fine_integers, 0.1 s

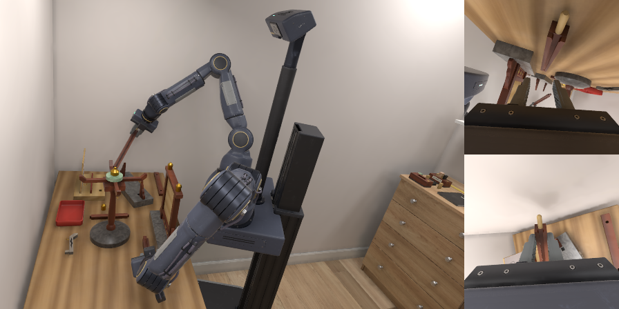R 548 -279 240, 49 -30 -82, -87 -19 -45, 19. L 304 307 72, 21 -85 -48, 91 35 -23, 41. Base. Camera 169 1124 817, -6 -92 -39, -98 -2 20
54804,-27867,24018,-21714,19273,-9021,1919,30393,30721,7172,11247,19157,-9424,4068,0,0,0

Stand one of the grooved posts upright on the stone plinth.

54712,-26004,25597,-23776,17455,-10826,3,30391,30711,7179,11246,19157,-9424,4068,-9,2,0
